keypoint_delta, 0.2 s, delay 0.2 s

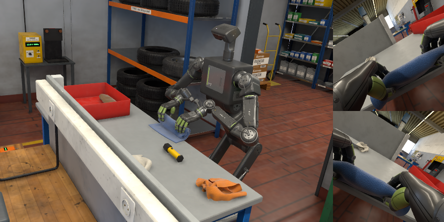R 53 775 1878, -22 91 -35, -79 -38 -48, 15, tips 16 34 123, 21 63 125, 4 63 124, -13 61 122, -28 62 109. L 135 774 1751, -40 92 -4, 79 37 50, 18, tips 16 -25 125, 21 -62 126, 3 -54 126, -13 -50 122, -28 -49 110. Base. Camera 1670, 3 36 93, 100 -8 0

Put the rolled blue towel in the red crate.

R464477477547506529566528541t501513496i500490497m500496499r500497500l500498500 L464477478545504528569528543t500484496i499507498m501506498r501500499l500497500 B500500500
